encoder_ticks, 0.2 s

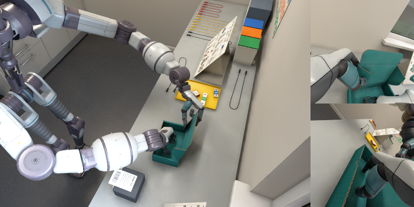R joints 80 23 -85 68 90 -38 -62, 816 41 803, 34 0 -94, -1 100 0, 38, tips 21 18 153, 21 98 155, 8 54 93. L joints 70 38 -60 74 78 -36 46, 882 129 926, 0 -74 -67, -99 -11 11, 6, tips 21 -39 152, 24 -75 153, 9 -55 80. Torso joints 523. Base. Camera 960 -498 1878, -24 57 -79, 93 37 -1
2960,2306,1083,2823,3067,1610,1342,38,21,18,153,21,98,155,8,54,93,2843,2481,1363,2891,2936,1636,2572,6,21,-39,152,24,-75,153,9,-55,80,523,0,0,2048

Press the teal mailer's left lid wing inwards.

2951,2297,1084,2801,3075,1610,1329,23,31,22,153,23,100,155,8,54,93,2851,2482,1355,2883,2955,1639,2554,7,21,-38,152,24,-76,153,9,-55,79,522,0,0,2048
